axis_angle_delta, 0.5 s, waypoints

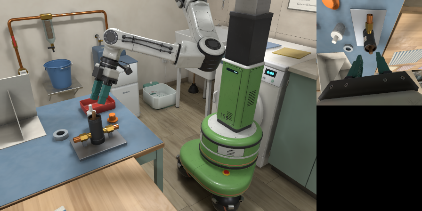R 824 106 990, 45 10 -88, -21 98 0, 40. Camera 1068 933 1415, -46 -75 -48, -85 53 -1

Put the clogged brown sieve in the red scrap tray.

position: 1.0 0.7 -0.5; rotation: 0.14 -0.44 0.89 0.3
